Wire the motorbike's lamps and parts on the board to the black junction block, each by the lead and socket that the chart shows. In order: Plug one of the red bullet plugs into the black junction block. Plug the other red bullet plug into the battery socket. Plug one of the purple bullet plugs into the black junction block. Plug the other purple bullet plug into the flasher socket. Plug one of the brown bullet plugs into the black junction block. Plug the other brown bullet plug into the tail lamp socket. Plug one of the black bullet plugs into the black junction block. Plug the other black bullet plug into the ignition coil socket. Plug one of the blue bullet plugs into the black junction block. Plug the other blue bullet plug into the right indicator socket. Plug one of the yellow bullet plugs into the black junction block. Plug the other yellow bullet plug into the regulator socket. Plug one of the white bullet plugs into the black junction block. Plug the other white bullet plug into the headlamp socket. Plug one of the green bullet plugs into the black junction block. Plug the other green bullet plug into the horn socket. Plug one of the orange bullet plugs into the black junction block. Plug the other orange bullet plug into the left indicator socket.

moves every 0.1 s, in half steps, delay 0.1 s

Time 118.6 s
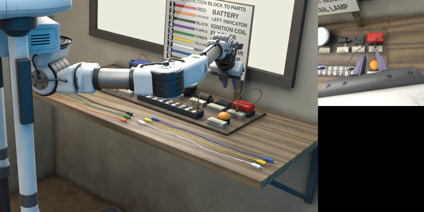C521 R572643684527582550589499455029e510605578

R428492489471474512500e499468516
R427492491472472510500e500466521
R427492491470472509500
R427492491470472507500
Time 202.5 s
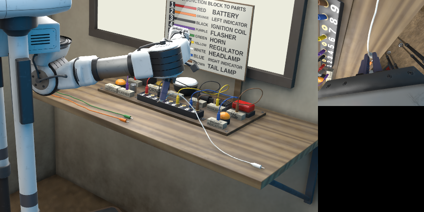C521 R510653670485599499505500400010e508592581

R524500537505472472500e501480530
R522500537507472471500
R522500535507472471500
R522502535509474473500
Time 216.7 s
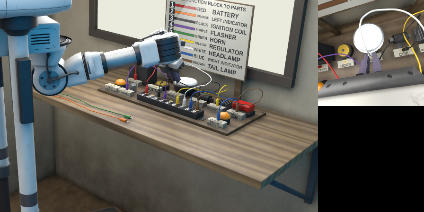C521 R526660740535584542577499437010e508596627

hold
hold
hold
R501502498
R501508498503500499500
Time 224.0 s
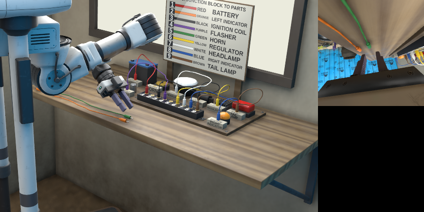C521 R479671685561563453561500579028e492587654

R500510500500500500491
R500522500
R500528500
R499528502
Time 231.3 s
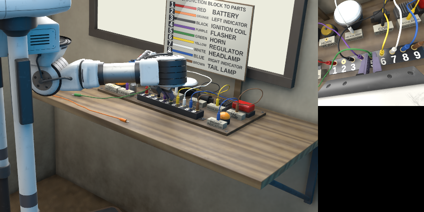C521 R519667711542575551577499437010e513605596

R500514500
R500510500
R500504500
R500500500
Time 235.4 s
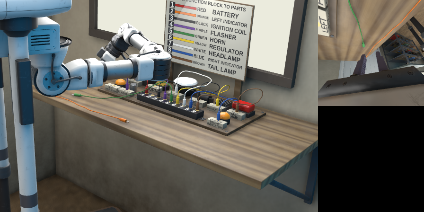C521 R438656731437578501500501400029e502615645

R442532536502522534500
R449550528504522533500e493576489
R460560521506520527500
R471554512504514520500
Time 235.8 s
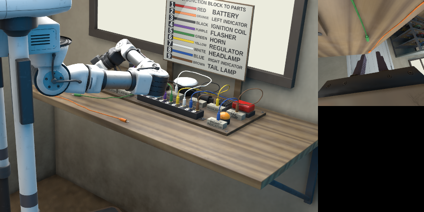C521 R426664737422562513485501401029e501630646

R481540506502508513500
hold
hold
hold
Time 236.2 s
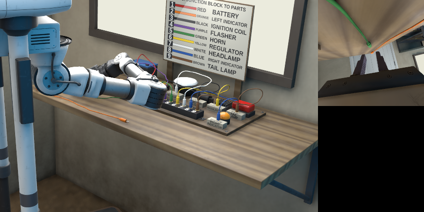C521 R423671739418555518479501402029e499640643

hold
R500512500500500500491
R500522500
R500530500
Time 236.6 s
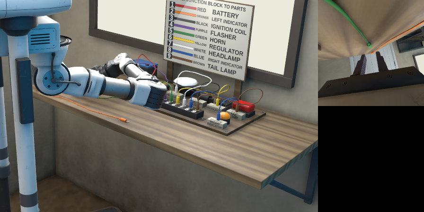C521 R423672739418555518479501402029e499640643

R500528500500502500500
R500524500
R500516500
R500510500
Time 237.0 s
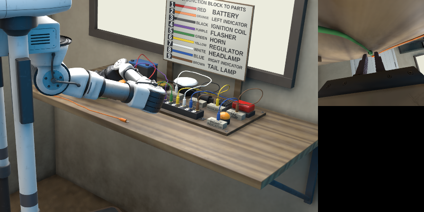C521 R423677739418555518479501402020e498643643

R500506500
hold
hold
R500500500500500500480
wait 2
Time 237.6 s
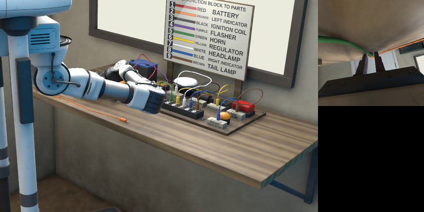C521 R423678739418555518479501402020e498644643

hold
hold
hold
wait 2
R504484501499498496500
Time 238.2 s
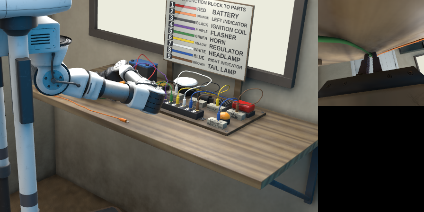C521 R423678739418555518479501402010e498644643

R508466502498494493500e506462515
R515440505497490489500e507438523
R523422507497488482500
R537412514497484476500
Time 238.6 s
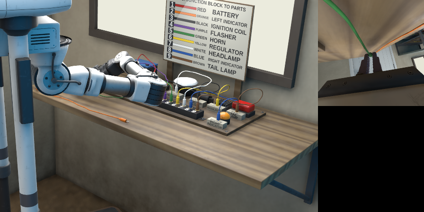C521 R425670739421560514483501401010e499637645

R549414516497478470500
R555420518498476468500
R557424519498476466500
R559428519500476466500e467406542
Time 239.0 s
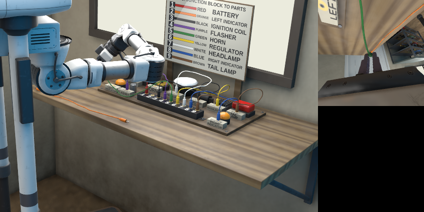C521 R435653742434575502498501400010e497619654

R559428519503476465500
R559428519505476466500
R557428519505476466500
R558436517505476466500
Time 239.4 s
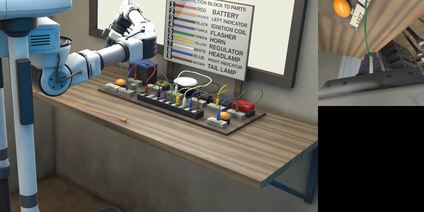C521 R448638746454589494515501401010e490602662

R560442517507476466500
R563452518509476467500e466446514
R564460517511476466500
R567472515513478466500
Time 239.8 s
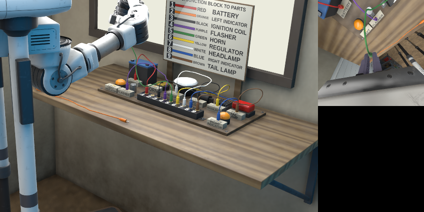C521 R460627750477597493532501405010e482590666

R568482516513478466500
R570492517514476469500
R571500515516476470500e512482481
R573512513518476470500e524486472
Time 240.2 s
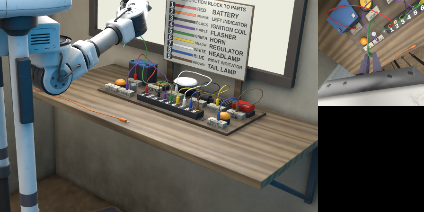C521 R474623753500600500547500412010e480584666

R578520513518478470500e530494466
R578528513520478471500e538502462
R578530513521476473500e541504459
R579532511521476473500
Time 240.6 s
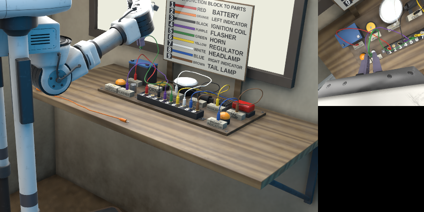C521 R489627755519597515561500421010e486583659

R577536510523478474500
R565554508523478476500
R549576505521478480500e543530451
R527596500518484485500
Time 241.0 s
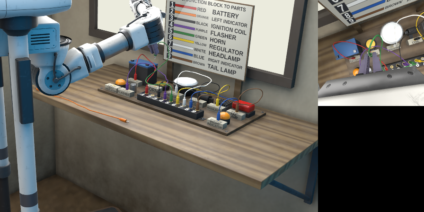C521 R504637757532589533573499432010e495586650

R509604499514490490500
R498604499508494494500e518548491
R498592499e508538502
R492564506
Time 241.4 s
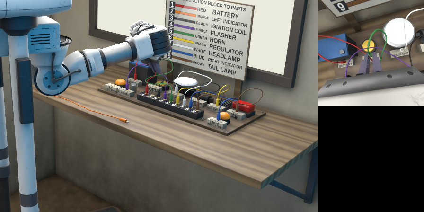C521 R506657757535583543577500437010e500595645

R486536510
R489514509
hold
hold
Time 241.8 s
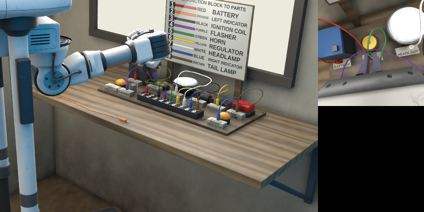C521 R504664759535583543577500437010e500599647

hold
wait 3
R500502500
R498502499501500498500
R498504499
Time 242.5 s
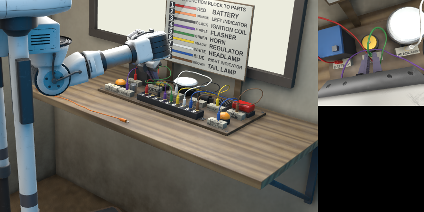C521 R504664759535583543577500437010e500599647

R500504500
R500508500
R500512500
R500512500
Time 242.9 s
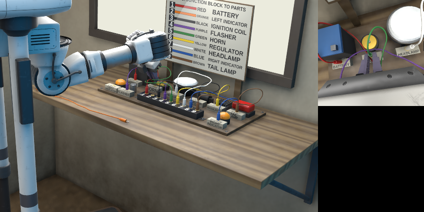C521 R504665758536583543577499437010e500600647

R500512500
R500516500
R500518500
R500520500
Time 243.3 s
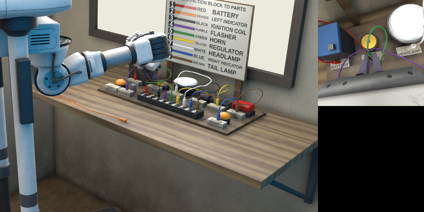C521 R504667758536583543577499437010e500601647

R500520500
R500524500499500502500
R500524500
R500524500
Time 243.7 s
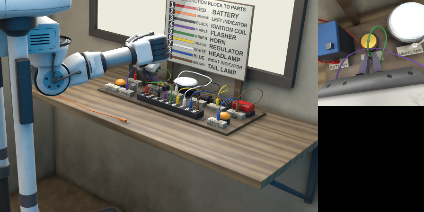C521 R504668758537582544577499437010e500602647

R500514500
R500510500
R500504500
R500500500
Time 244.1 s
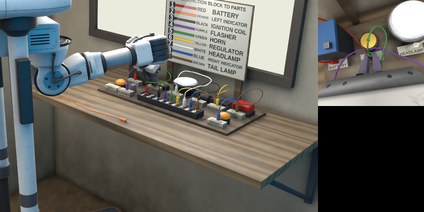C521 R504669758537582544577499437010e501603647

R500496500
hold
hold
R500496500500500500513
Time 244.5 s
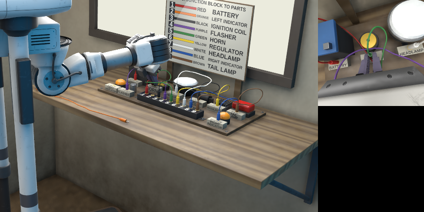C521 R504669758536583543577500437010e500603647

hold
hold
hold
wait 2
R497496497e501492498
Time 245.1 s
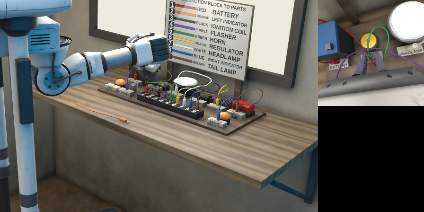C521 R504668758536583543577500437023e500602647

R492484491e502484492
R487466483497498501500e503470484
R483444475495494503500e506464477
R481420475492488506500e504456474
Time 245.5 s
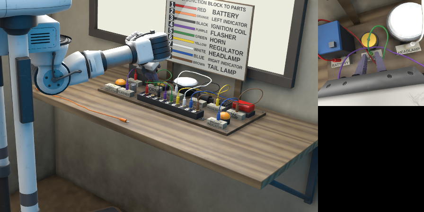C521 R502665757535583543578500437023e501599646

R482402477486480510500e501456477
R487402477481476513505e497460484
R485416470479472514500e498470487
R480440458477470513500e500476487
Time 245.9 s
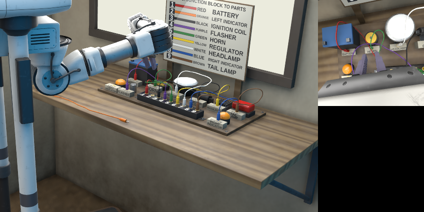C521 R499647752525588539585499447023e501591641

R476466446475470513500e504486482
R474484439474472510500e506492483
R471494434474472510500e506494481
R472496432472470508500
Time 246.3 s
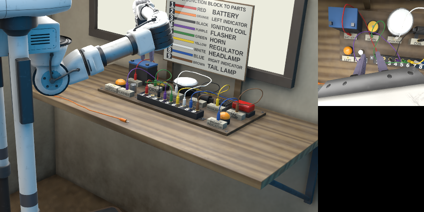C521 R494638741511596527594499466028e502587637

R470496431473470506500
R472496432473470506500
R472496432472472503500
R471496434472472503500e497488495
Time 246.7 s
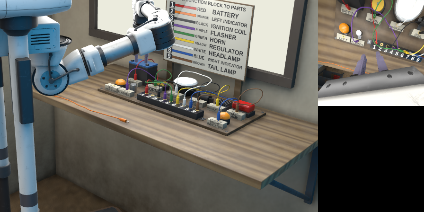C521 R488637728502599510599500486028e503586634

R471496434470470501500e495482496
R471498434471470499500
R471496434472472497500
R471496434472472497500
